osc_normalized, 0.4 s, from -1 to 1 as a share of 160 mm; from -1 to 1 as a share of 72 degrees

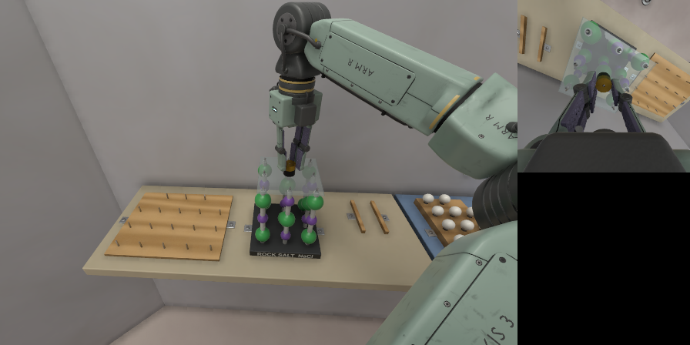R 685 -17 222, 0 0 -100, -49 87 0, 24. Camera 244 8 501, 81 8 -58, 9 -100 0

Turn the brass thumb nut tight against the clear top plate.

[-0.004, -0.006, -0.001, -0.002, 0.003, -0.340, 0.99]
